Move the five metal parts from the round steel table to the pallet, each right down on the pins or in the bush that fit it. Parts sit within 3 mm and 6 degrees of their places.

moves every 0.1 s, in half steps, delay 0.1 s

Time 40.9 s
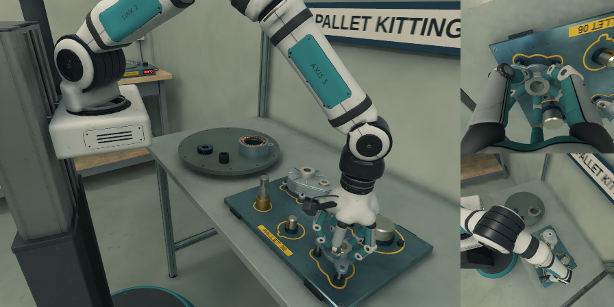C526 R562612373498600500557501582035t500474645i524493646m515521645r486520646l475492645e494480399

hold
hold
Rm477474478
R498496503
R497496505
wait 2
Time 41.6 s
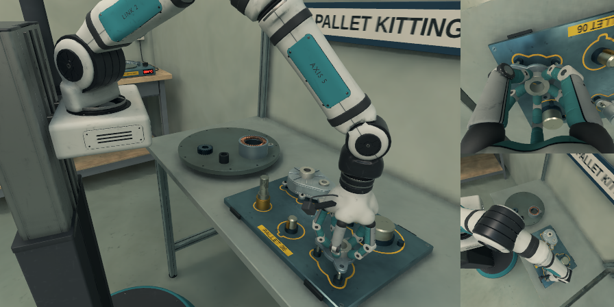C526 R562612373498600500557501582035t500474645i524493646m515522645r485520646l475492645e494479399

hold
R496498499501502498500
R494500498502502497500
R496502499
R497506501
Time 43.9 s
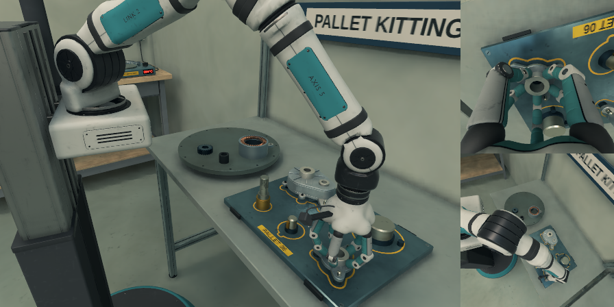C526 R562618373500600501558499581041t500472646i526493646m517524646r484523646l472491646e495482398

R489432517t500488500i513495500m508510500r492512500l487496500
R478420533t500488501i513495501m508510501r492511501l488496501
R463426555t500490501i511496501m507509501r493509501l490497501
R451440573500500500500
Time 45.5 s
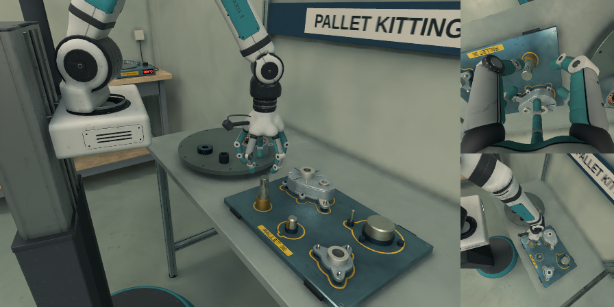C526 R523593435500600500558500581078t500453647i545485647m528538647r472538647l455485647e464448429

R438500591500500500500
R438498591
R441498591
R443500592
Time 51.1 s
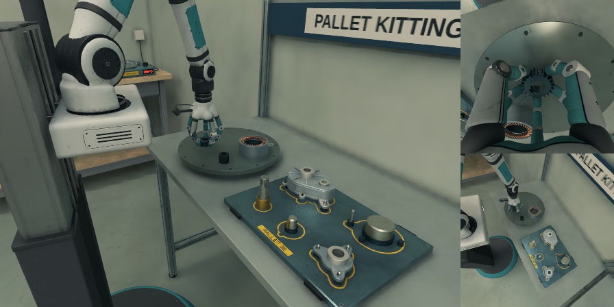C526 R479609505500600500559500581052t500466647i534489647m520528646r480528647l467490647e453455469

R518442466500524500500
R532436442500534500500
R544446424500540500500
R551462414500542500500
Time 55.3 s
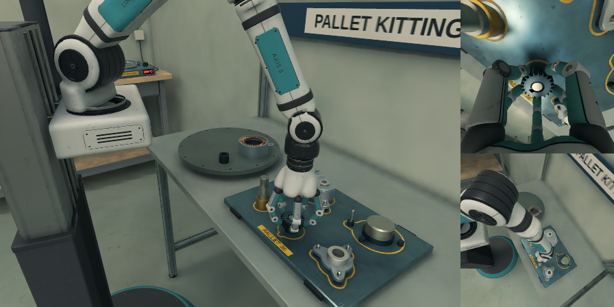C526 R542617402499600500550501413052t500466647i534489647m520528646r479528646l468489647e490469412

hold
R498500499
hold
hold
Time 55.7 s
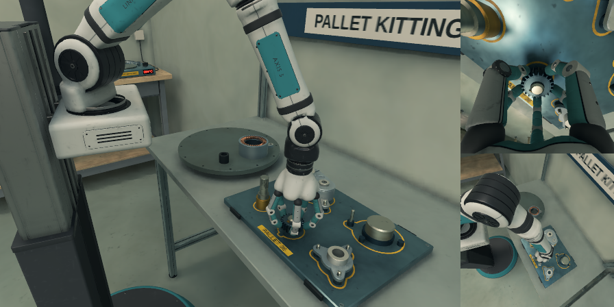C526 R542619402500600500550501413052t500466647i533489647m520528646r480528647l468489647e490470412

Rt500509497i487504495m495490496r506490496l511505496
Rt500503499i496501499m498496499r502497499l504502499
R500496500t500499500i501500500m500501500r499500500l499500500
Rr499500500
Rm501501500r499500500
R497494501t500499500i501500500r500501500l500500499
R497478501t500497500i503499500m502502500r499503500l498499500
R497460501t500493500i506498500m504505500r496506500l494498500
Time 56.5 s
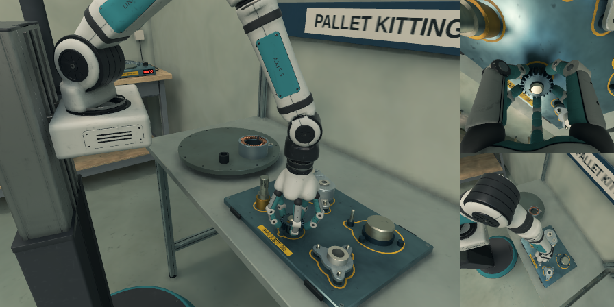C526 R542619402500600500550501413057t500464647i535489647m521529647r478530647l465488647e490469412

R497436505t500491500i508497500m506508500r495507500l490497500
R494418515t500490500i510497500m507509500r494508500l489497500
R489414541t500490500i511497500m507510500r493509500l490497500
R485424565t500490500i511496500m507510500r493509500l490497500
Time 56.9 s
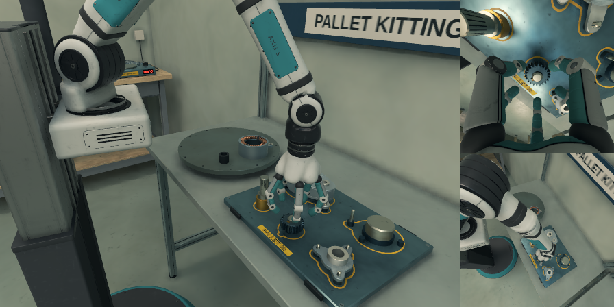C526 R542609403500600500550500413072t500456647i542486647m526535647r475536647l458486647e483461414

R483444585t500489500i511496500m507510500r493509500l490497500
R482464599t500489500i511496500m507510500r493509500l489496500
R478480604t500489500i511496500m507509500r493509500l489496500
R480490605t500489500i511497500m507509500r493510500l489496500
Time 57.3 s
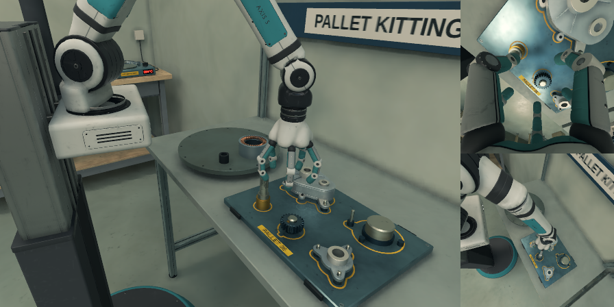C526 R539594418500600500550500413099t500443647i555482647m534547647r467546647l446483647e473453423

R480496605t500490499i510497499m506509499r494509499l489497499
R480498605m504505499
R478498604m502503500
R478498604
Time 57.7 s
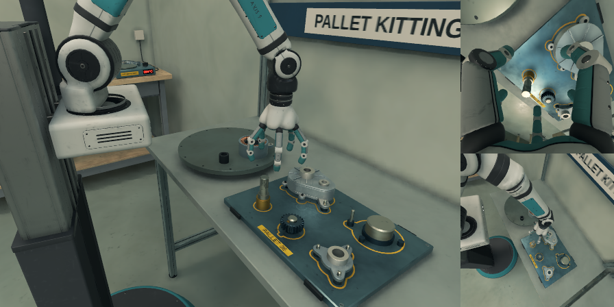C526 R535592445500600500550500413127t500428647i568478647m542558646r458558647l432478647e471452433

R478498604
R480500605
R480500605
R478500604
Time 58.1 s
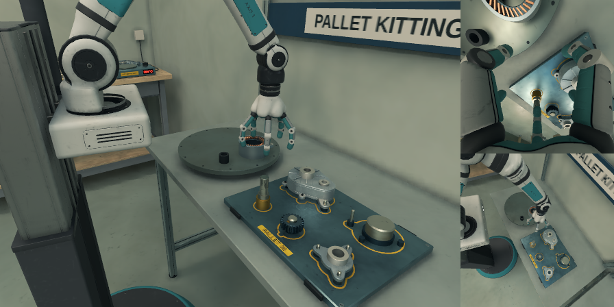C526 R530592468500600500550500413130t500428646i569478646m543559647r458559646l431478646e469452443

R478504604501500498500
R479510602
R482520594
R485528579
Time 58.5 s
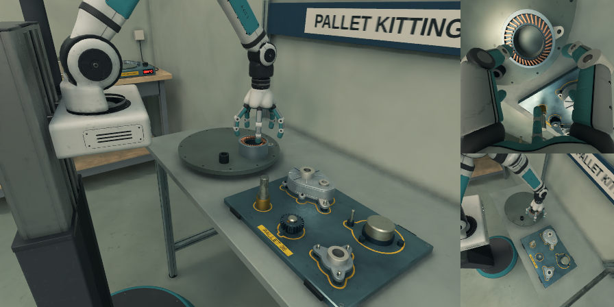C526 R526594491500600499550499413130t500428646i569478646m543559647r457559646l431478646e468456454

R491532549
R494530523
R497516505
hold
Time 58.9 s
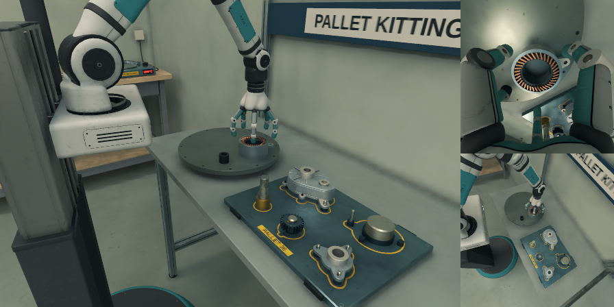C526 R524600504500600499550499413130t500428646i569478646m543559647r457559646l430478646e471461463

R499498497
hold
R499502497t500504500i498501500m499499500r501498500l503501500
R499516494t500508500i494502500m497496500r503495500l506502500
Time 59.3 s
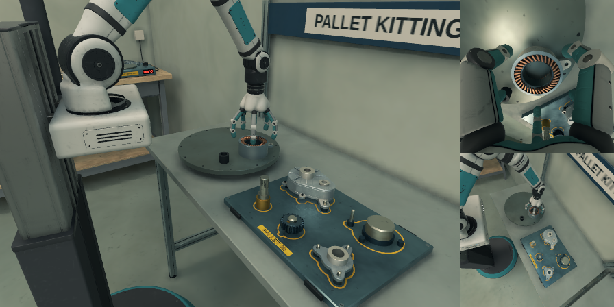C526 R524601504500600500550500413130t500428646i569478646m543559647r457559646l430478646e471462463

R499532494t500506500
R501540496502502501500t500502500i494502500m497496500r504495500l506502500
R499542497i494502500m497496500r504495500l506502500
R499532497t500500501i494502500m497496500r504495500l506502500
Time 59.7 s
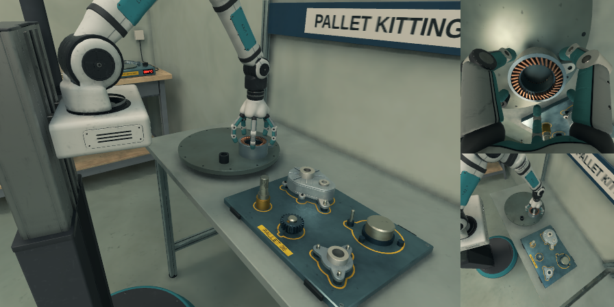C526 R524608504500600500550500413118t500434646i564479646m541556647r461554646l436480646e474465465

R497518498t500502500i494502500m497496500r503495500l506501500
R498506496t500503500i495502500m497496500r503495500l501500500
Rt500504500i495502501m497496500r500499501
Rt500504500i499500500m497496500
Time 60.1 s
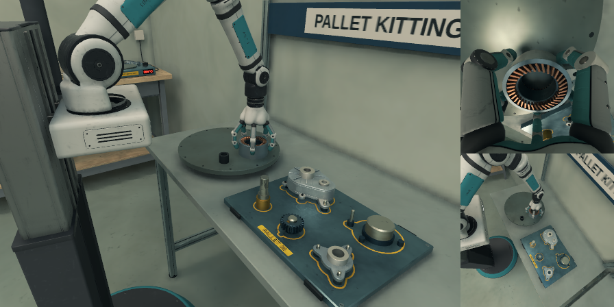C526 R524613504500600501549501413110t500435647i558481646m537551647r464549646l441481646e476468466

Rt500504500m497496500
Rt500499500m497496500
Rt500509500i485505499m491488499r509488499l516505500
Rt500521497i470510494m482476494r519475494l531510495
Rt500531494i459514488m475466488r525466488l542514489
hold
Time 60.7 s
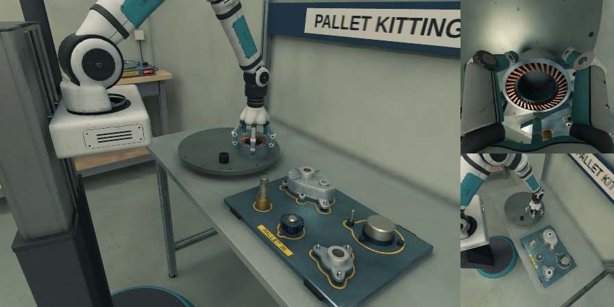C526 R524613504500600501549501413102t500440647i556482646m534547646r466547647l443481646e476468466

hold
R498484499
R498470499
R501454498
R499448497
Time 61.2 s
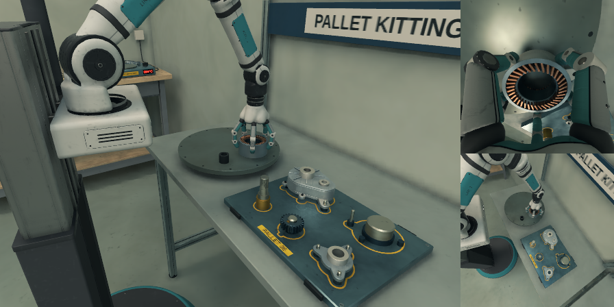C526 R524611504499600500549501413101t500440647i556482646m534547646r466547647l443482646e475467466

R499454497
hold
hold
Rl541511488
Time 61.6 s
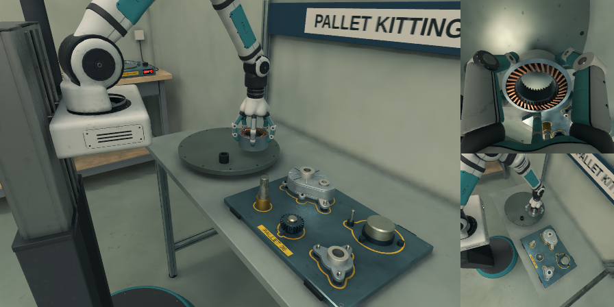C526 R524605504500600501549501413101t500440647i556482646m534547646r466547647l443482646e472463463

R501486498500498500500
R505472489500492500500
R514458476501484498500
R531454451501472498500
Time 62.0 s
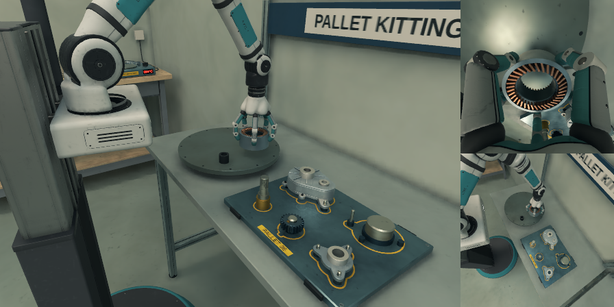C526 R525603502500600500553500415101t500440647i556482646m534547646r466547647l443481646e472462463

R545460429500464500500
R554468416500456500500
R557474413500452500500
R558480411500450500500
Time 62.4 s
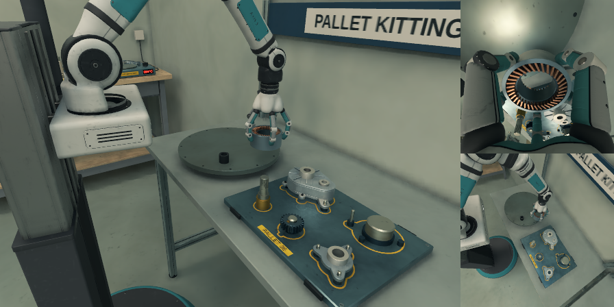C526 R535597487500600501576501435101t500440647i556482646m534547646r466547647l443481646e474459454

R559482409500448500500
R559486409498446499500
R559488409498444499500
R558488411500442500500
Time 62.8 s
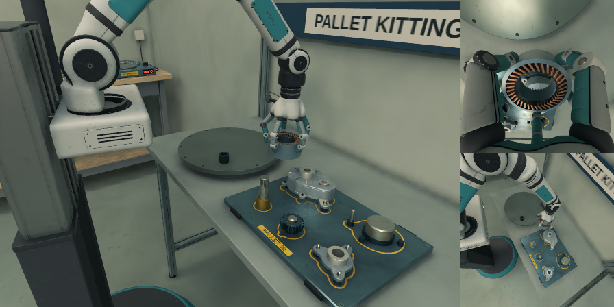C526 R548595468499600500595501469101t500440647i556482646m534547646r466547647l443481646e479460445

R558488411500442500500
R556490410498442499500
R559490409499442497500i460512488m477466488r523466488
R558490411500442500500
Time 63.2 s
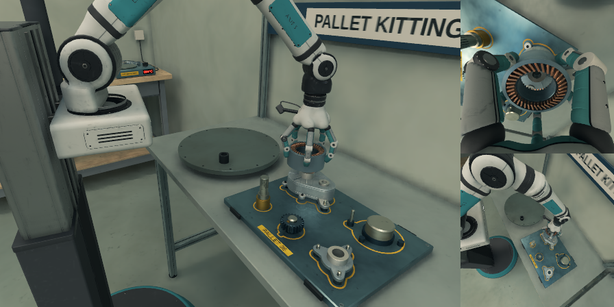C526 R561595448499600500599501514101t500440647i556482646m534547646r466547647l443481646e485464437

R558488411500444500500
R558490411500444500500
R558492411499444497500
R558494414499446497500
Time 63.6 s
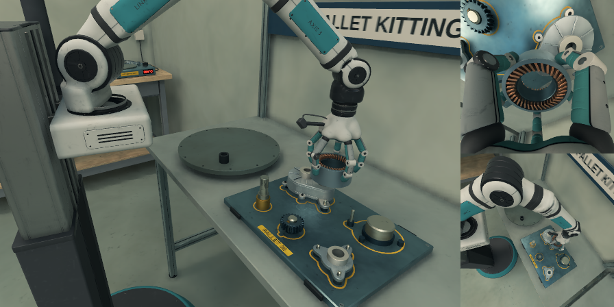C526 R573595431499600500587501549101t500440647i556482646m534546646r466547647l443481646e492470428

R558494414500448500500
R557498413500450500500
R555504414498452499500
R551512421498456499500
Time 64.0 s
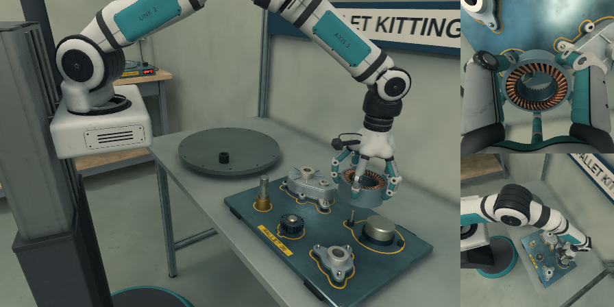C526 R588597409499600500557501582101t500440647i556482646m534546646r466547647l443481646e499481419

R545520434499464497500
R525524459499476497500
R510520485499488497500
R500506500498496499500
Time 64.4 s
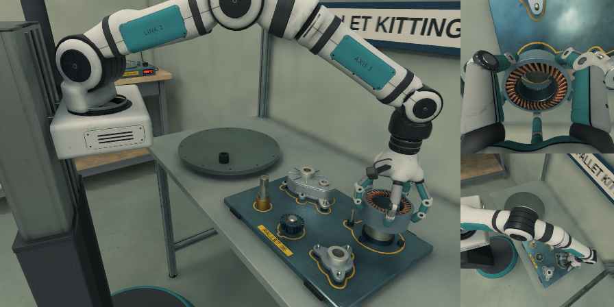C526 R596605397499600500536500593101t500440647i556482646m534546647r465547647l443481646e505495412

hold
hold
hold
hold
hold
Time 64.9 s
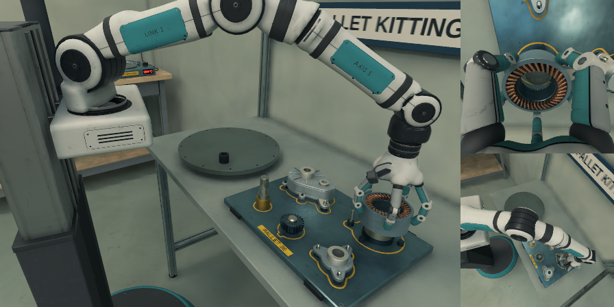C526 R596606397499600499535501594101t500440647i556482646m534546647r465547647l443481646e506497412

R495486504
hold
R497486505
hold
hold
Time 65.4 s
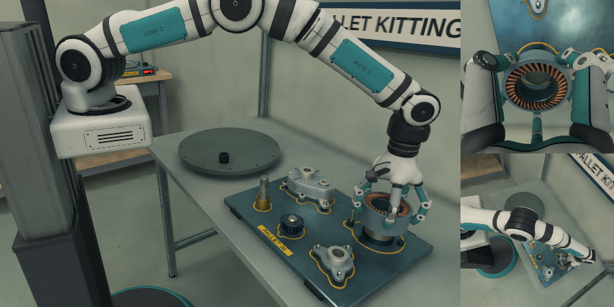C526 R596606397499600499535501594101t500440647i556482646m534546647r465547647l443481646e506496412

hold
R494490501501498498500
hold
R494494501
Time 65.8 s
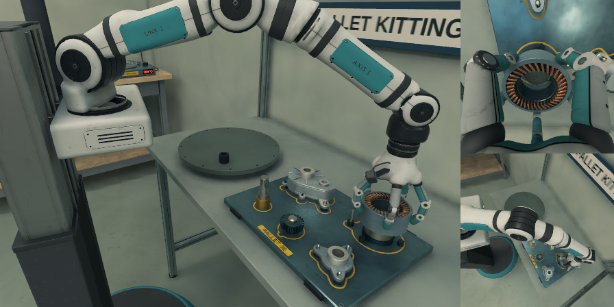C526 R596606397500600500534500594101t500440647i556482646m534546647r465547647l443481646e506496412

R497496501
R497500501
R497502501
R496506502
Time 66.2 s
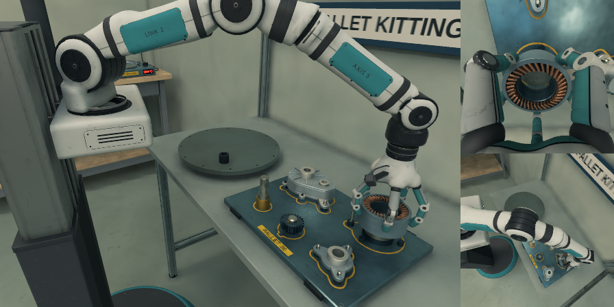C526 R596608397500600500534500594101t500440647i556482646m534546647r465547647l443481646e506497412

R496510502
R499512502
R497512501
R497504501
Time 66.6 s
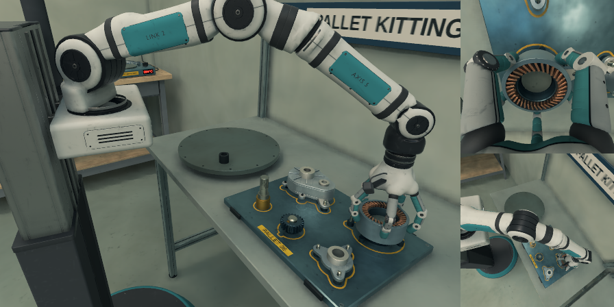C526 R596613397500600500534500594101t500440647i556482646m534546647r465547647l443481646e507500412

R496496502
R496492502
hold
hold
R497498501t500515499i479506497m488482497r512482497l522506497
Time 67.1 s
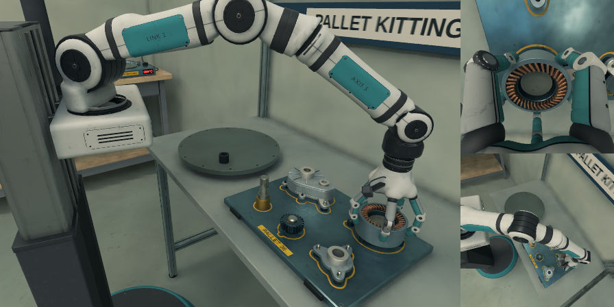C526 R596615397500600500534500594101t500440647i556482646m534546647r465547647l443481646e507501412

R497496501t500501500i500500501m500500501r500500501l500500501
Rt500499500i501500500m500501500r499500500l499500500
Rr500501500
Rt500499500m500500499l500500499
R497494501i500500499r500500499
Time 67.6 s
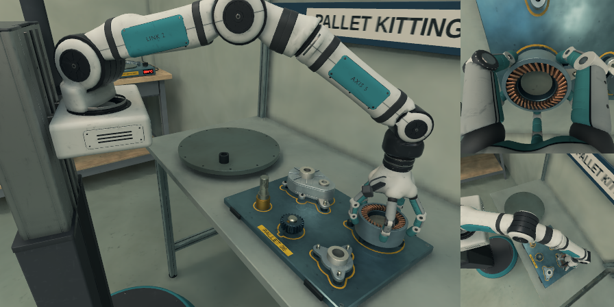C526 R596615397500600500534500594106t500438647i558481647m535549647r464549647l440481647e507502412

R497478501t500496500i504498500m503503500r497503500l496499500
R496460502t500492499i509497500m506508500r494508499l492497500
R494438501t500490500i511496500m508511500r493509500l490497500
R496420499t500493500m505508500l493498500
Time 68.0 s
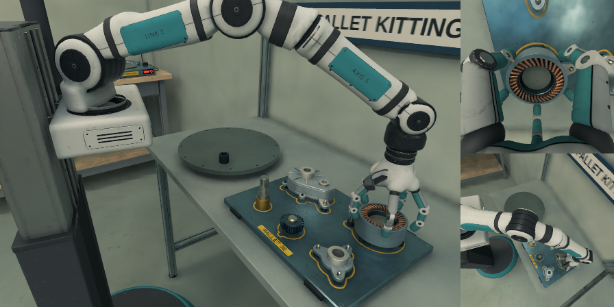C526 R596609398500600500534500594118t500432646i564479646m539554647r461554647l435479646e507499412

R498414499i504499500l497499500
R497418501m500501500
R497436501
R497456501
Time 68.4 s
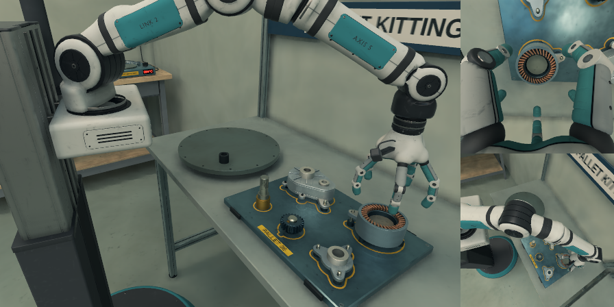C526 R596591397500600500534500594130t500427647i570477646m543559647r457558647l431477646e503489412

R497478501
hold
hold
hold
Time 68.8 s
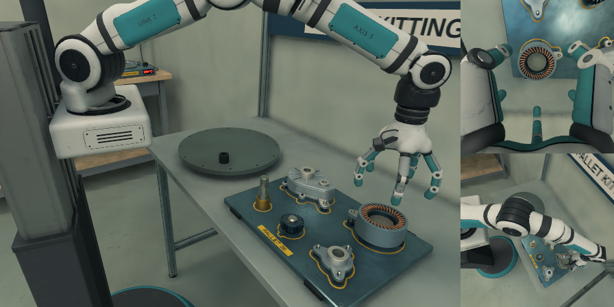C526 R595587397500600500534500594130t500427647i570477646m543559647r457558647l431477646e502487413

hold
hold
hold
hold
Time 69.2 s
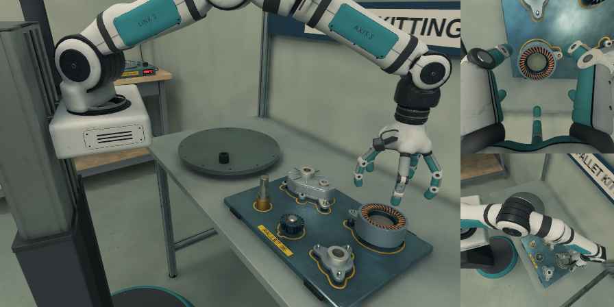C526 R595588397500600500534500594130t500427647i570477646m543559647r457558647l431477646e502487413

hold
hold
hold
hold
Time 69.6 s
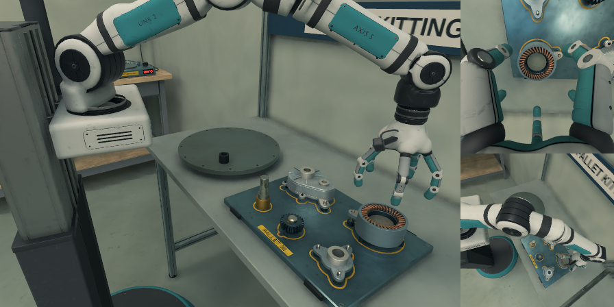C526 R595588397500600500534500594130t500427647i570477646m543559647r457558647l431477646e502487413

done
